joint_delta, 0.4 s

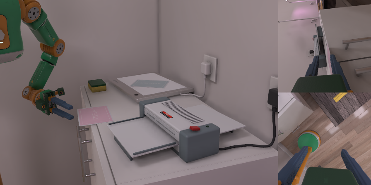R joints 152 43 -132 79 -51 104 -155, 346 -252 337, 0 0 -100, 0 -100 0, 80. L joints -27 50 -78 86 -111 -90 51, 185 197 20, 98 -17 -10, -9 4 -99, 26. Torso joints 800. Camera 807 -410 354, -47 82 -31, 87 49 -4

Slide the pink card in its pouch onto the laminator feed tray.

R501501500502499499501500 L521432502370485476561500
